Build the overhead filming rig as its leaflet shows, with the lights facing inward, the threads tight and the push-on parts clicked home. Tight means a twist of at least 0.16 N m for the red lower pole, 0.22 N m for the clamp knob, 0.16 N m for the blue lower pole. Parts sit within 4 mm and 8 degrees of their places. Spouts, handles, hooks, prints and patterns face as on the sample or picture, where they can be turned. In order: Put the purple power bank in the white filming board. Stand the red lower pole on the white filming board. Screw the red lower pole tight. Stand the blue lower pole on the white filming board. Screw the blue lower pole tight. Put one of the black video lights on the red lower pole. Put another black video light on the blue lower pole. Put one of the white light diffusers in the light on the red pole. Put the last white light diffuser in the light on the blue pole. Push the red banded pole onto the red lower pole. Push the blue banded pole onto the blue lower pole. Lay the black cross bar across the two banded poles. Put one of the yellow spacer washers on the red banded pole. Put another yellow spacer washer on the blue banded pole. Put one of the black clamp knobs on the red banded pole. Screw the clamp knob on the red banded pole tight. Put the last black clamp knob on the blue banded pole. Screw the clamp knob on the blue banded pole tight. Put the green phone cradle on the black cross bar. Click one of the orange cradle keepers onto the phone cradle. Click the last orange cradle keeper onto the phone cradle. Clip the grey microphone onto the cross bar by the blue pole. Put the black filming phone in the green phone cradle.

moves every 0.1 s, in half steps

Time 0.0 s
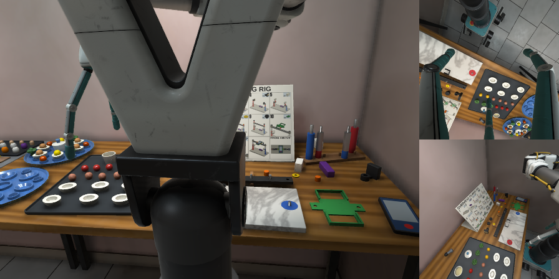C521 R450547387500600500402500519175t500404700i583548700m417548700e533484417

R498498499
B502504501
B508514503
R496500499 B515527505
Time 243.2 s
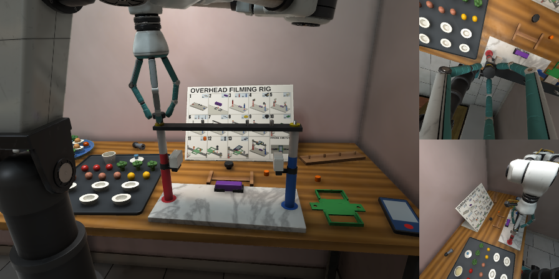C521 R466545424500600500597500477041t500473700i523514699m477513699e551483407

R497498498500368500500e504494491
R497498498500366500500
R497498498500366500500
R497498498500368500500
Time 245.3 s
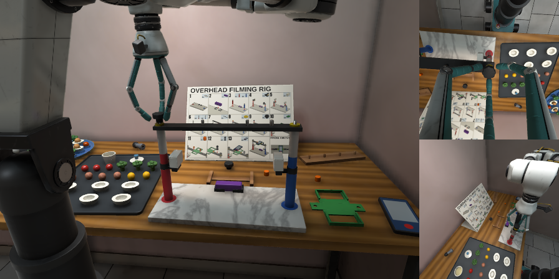C521 R466545423500600500418500558035t500477700i521513699m479512699e551481407

R497498498500512500500t500506500i496498500m504498500
R497498498500522500500t500501499i496498500m504497500
R496498499500538500500t500500499i496497500m499500500
R496498499500562500500t500506498i496497498m504497498
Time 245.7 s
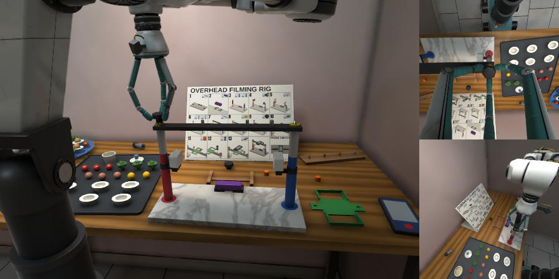C521 R466545423500600500426500567031t500478700i518510700m481512700e551481407

R498498499501586498500t500513497i490496496m511492496
R498498499501608498500t500513497i488496496m513491496
R497498498500624500500e504500491
R496498499500634500500i487495496m512490496
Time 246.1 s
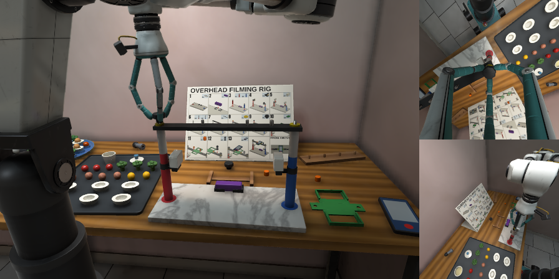C521 R466545423500600500474500597028t500480699i518510699m482512699e551482408

R498498499500638500500m512489495
R498498499501638498500i487495496
R498498499501638498500i486495496m513489495e506500492
R498498499503638500500t500512497
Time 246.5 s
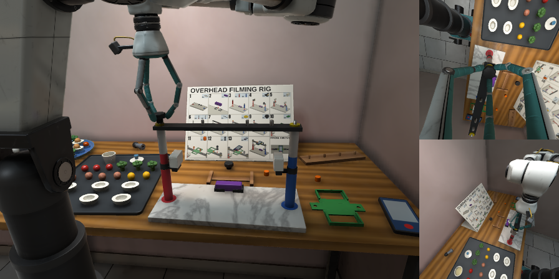C521 R466545423501600500552500585028t500480699i518510699m482512699e551482408

R498498499502638501500i485495496m513488495
R498498496502638501500m514488495
R497498498500638500500i485495495e506502492
R497498498500638500500t500513496i484494495
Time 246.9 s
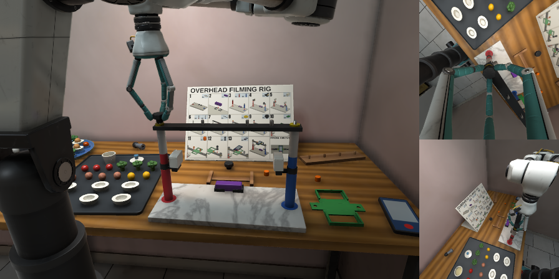C521 R465545424500600500598500521028t500481699i518510699m482512699e551483407

R497498498500638500500t500514496i482493494m516487494
R498498496501638498500m517486493
R498498496501638498500e505502494
R498498496500638500500
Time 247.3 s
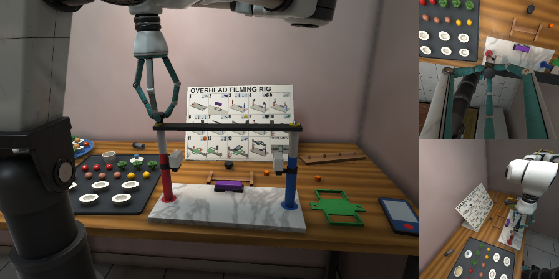C521 R466545424500600500582500443028t500481699i517510699m482511699e551483407

R496498495500638500500
R496498495500638500500e506500492
R495498496500638500500
R495498496500638500500
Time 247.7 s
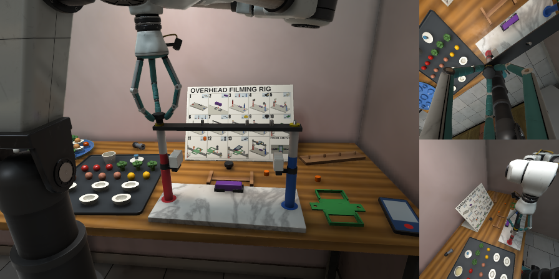C521 R466545424500600500526500403028t500481699i517510699m482511699e551484407

R495498496500640500500
R495498496501640498500
R494498498501638498500e504502495
R494498498500638500500
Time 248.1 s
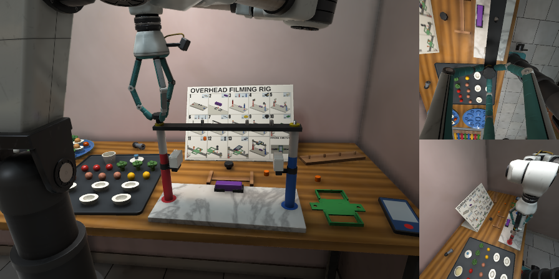C521 R466545424501600500439500421028t500481699i517510699m481511699e551485408

R494498498500634500500
R496498499500620500500
R496498499500598500500i482494494e507498490
R496498499500564500500
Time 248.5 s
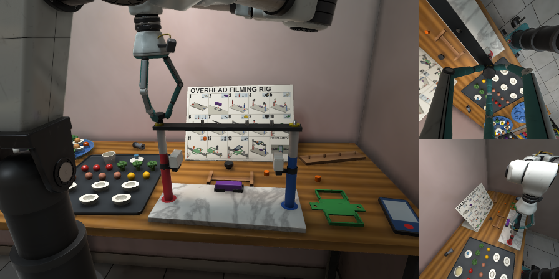C521 R466545423500600500402500481028t500481699i517510699m481511699e551485408

hold
hold
hold
hold
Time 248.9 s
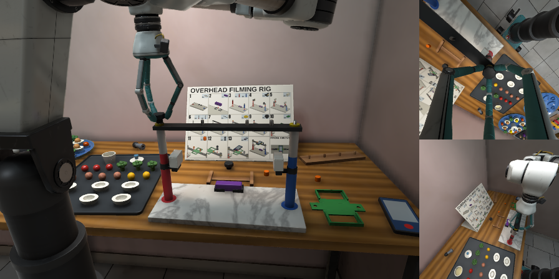C521 R466545423500600499400500495028t500481699i517510699m481511699e551485408

R496498499500494500500t500511497i487495496m513490496
R496498499500484500500t500504499i495498499m504497499
R496498499500458500500t500499500i501500500m499500500
R496498499500432500500t500499500i501501500m499501500
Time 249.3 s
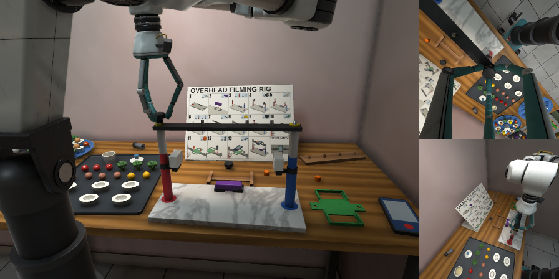C521 R466545423500600499402500481031t500479700i518511699m479511700e551485408

R496498499500402500500t500499500i502501500m499501500
R496498499500384500500t500498500i502501500m499502500
R497498498500374500500t500495500i504501500m497502500
R497498498500370500500m498501500e511494488
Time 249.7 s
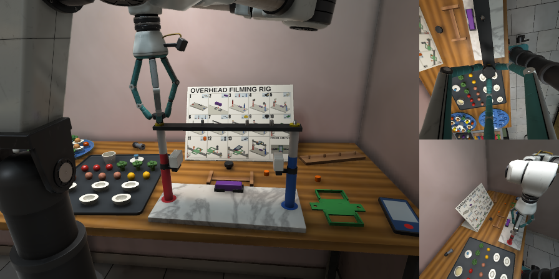C521 R466545424500600500428500431036t500475700i520512699m478513700e551485408

R497498498500368500500
R497498498500368500500i501501500
R497498498500368500500
R498498499500368500500e508494489
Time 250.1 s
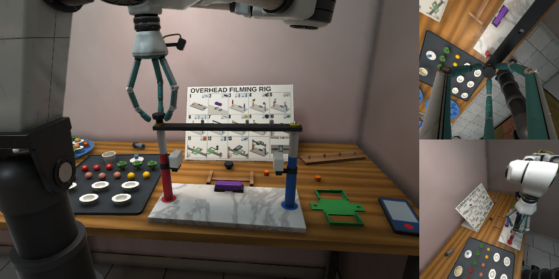C521 R465545424500600500497500400041t500473700i523514699m477513700e551484408

R498498499500366500500
R498498499500368500500
R497498498500368500500
R497498498500368500500e507492490
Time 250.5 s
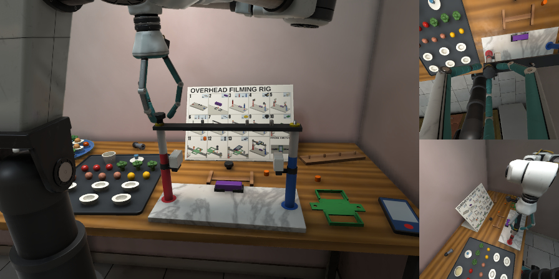C521 R466545424501600500575500434041t500473700i523514699m477513700e551483408

R497498498500368500500
R497498498500368500500
R497498498500368500500
R497498498500368500500
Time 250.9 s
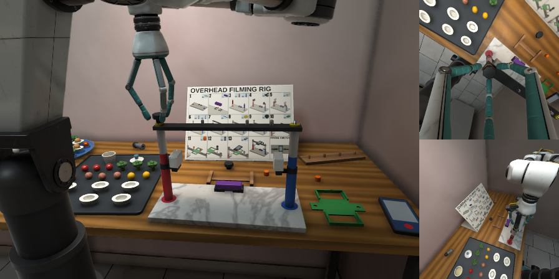C521 R466545424500600500600500506041t500473700i523514699m477513700e551483408

R497498498498368499500
R498498499498368499500e506494492
R498498499500368500500
R497498498500368500500
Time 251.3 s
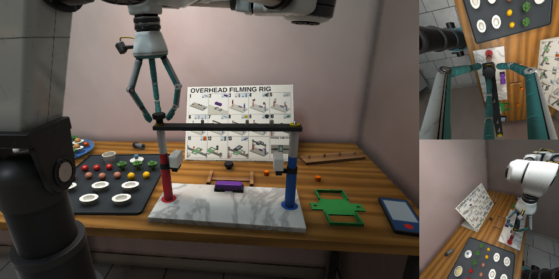C521 R466545424501600500574500567041t500473700i523514699m477513700e551482408

R498498496500366500500
R497498498498366499500
R498498499498368499500e506492492
R497498498498368499500
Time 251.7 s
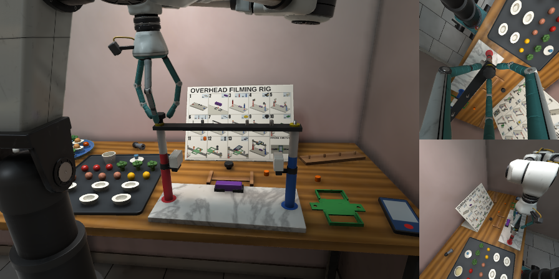C521 R466545423501600500505500600041t500473700i523514699m477513700e551482408

R497498498500368500500
R497498498500370500500
R497498498500386500500
R497498498500406500500
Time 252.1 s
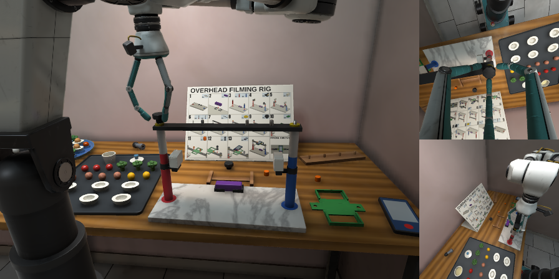C521 R466545423500600500436500577041t500473700i523514699m477513700e551481408

R497498498500440500500
hold
hold
hold
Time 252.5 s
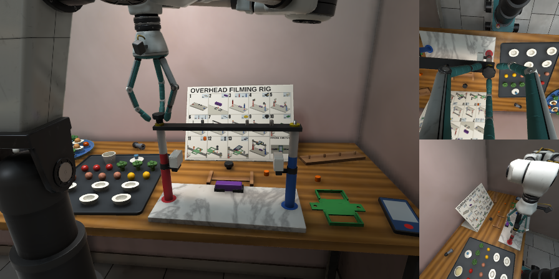C521 R466545423500600500418500557041t500473700i523514699m477513700e551481407

hold
Rt500503500i498498500m503498500
R498498499498504499500t500506500i496497500m505497500
R498498499500506500500
R496498499500512500500t500506500i496498500m505497500
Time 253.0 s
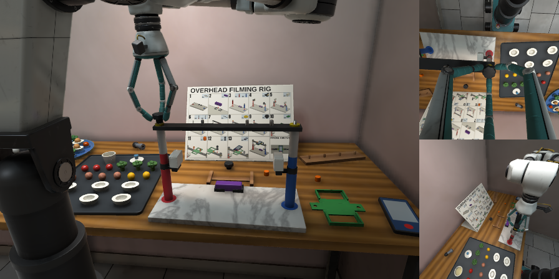C521 R466545424500600500419500558032t500478700i520511699m480511700e551481407

R497498498500522500500t500501500i496498500m501500500
R497498498500538500500t500503499i497498499m504498499e503494492
R497498498500562500500t500509497i490495497m511493496
R497498498500586500500t500511496i487494495m513491495
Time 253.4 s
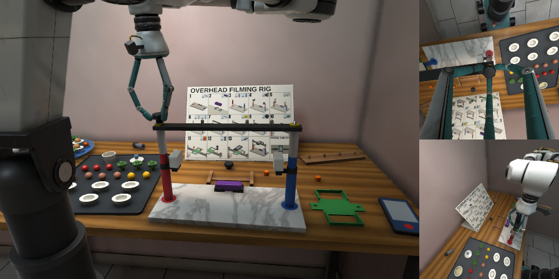C521 R466545424500600500437500578029t500479699i519510699m482511700e551481407

R497498498500608500500
R497498498501624498500
R496498499501634498500e508502493
R497498498501638498500
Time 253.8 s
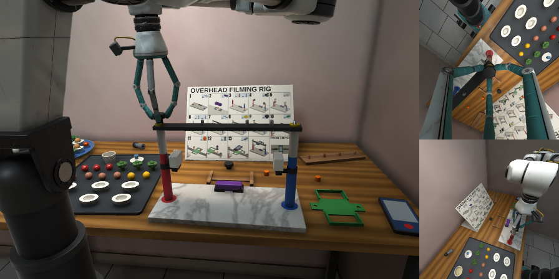C521 R466545423501600500494500600028t500480699i518510699m482511699e551482408

R497498498502638501500
R497498498502638501500
R497498498500638500500e511500488
R497498498500638500500t500509498m512490496
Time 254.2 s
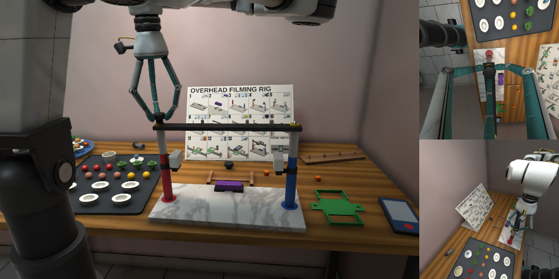C521 R466546423500600500575500566028t500480699i519510699m482511699e551482407

R496498499500638500500
R497498498501638498500
R497498498501638498500
R497498498501638498500e506502492
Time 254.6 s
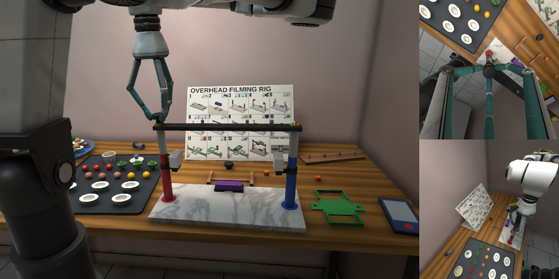C521 R466546423501600500600499491028t500480699i518510699m482511699e551483408

R497498498502640501500
R497498498502640501500
R497498498502638501500
R497498498500638500500i487495496m511491495e507500490
